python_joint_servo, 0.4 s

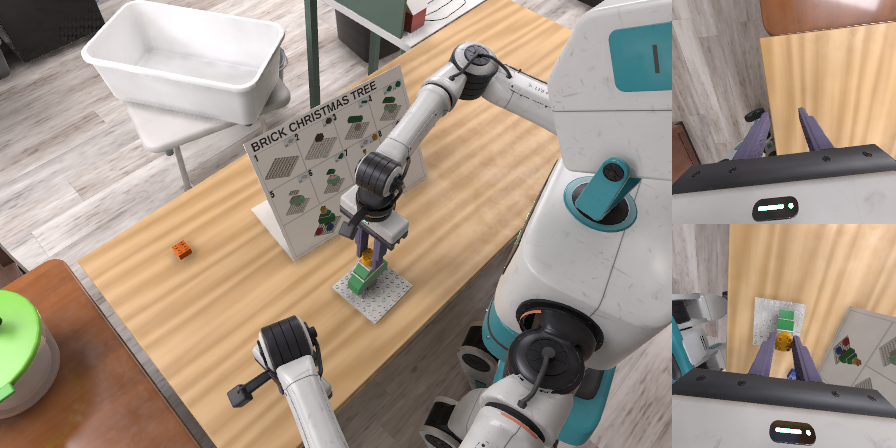R joints 100 0 -95 88 -79 86 10, 389 75 115, 0 0 -100, 97 -23 0, 30. L joints 80 84 -75 119 -89 95 -68, 359 390 102, 0 0 -100, 97 -23 0, 54. Torso joints 374. Base. Camera 168 575 1001, 30 -49 -82, -86 -51 0
right.servo_j([1.753, 0.005, -1.658, 1.543, -1.387, 1.493, 0.182])
right.gripper.move(0.030)
left.servo_j([1.401, 1.459, -1.317, 2.078, -1.547, 1.654, -1.182])
left.gripper.move(0.054)
torso.move(0.374)
base.move(0.000, 0.000, 0.000)

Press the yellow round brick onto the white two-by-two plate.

right.servo_j([1.738, 0.002, -1.672, 1.541, -1.400, 1.480, 0.183])
right.gripper.move(0.000)
left.servo_j([1.401, 1.457, -1.317, 2.074, -1.547, 1.654, -1.184])
